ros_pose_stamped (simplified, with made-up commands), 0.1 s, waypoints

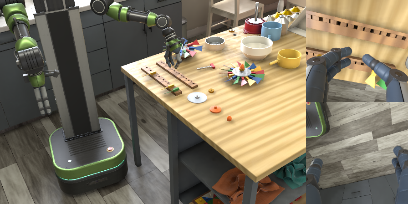R 659 -172 1046, 0 0 -100, 100 0 0, 126, tips 0 -75 146, 12 74 147, -12 74 147. L 357 517 895, -3 1 -100, 95 32 -3, 19, tips 0 19 145, 12 -18 147, -12 -18 147. Base. Camera 1911 -129 1810, -78 26 -56, 35 93 -6
right_pose: {position: {x: 0.6594, y: -0.1716, z: 1.0459}, orientation: {x: -0.707, y: -0.707, z: 0.002, w: 0.001}}
right_gripper: {position: 0.1261}
right_thumb: {thumb_x: 0.0000, thumb_y: -0.0748, thumb_z: 0.1456}
right_index: {index_x: 0.0115, index_y: 0.0736, index_z: 0.1467}
right_middle: {middle_x: -0.0115, middle_y: 0.0736, middle_z: 0.1467}
left_pose: {position: {x: 0.3569, y: 0.5174, z: 0.8949}, orientation: {x: -0.583, y: -0.812, z: 0.006, w: 0.014}}
left_gripper: {position: 0.0195}
left_thumb: {thumb_x: 0.0000, thumb_y: 0.0186, thumb_z: 0.1450}
left_index: {index_x: 0.0115, index_y: -0.0177, index_z: 0.1466}
left_middle: {middle_x: -0.0115, middle_y: -0.0182, middle_z: 0.1465}
base: {forward: 0.0000, left: 0.0000, turn_left: 0.000}

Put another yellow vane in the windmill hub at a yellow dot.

right_pose: {position: {x: 0.6593, y: -0.1714, z: 1.0460}, orientation: {x: -0.707, y: -0.707, z: 0.001, w: 0.001}}
left_pose: {position: {x: 0.4286, y: 0.4728, z: 0.8929}, orientation: {x: -0.595, y: -0.803, z: 0.008, w: 0.010}}
left_gripper: {position: 0.0192}
left_thumb: {thumb_x: 0.0000, thumb_y: 0.0187, thumb_z: 0.1449}
left_index: {index_x: 0.0115, index_y: -0.0165, index_z: 0.1465}
left_middle: {middle_x: -0.0115, middle_y: -0.0177, middle_z: 0.1466}
base: {forward: 0.0000, left: 0.0003, turn_left: -0.001}
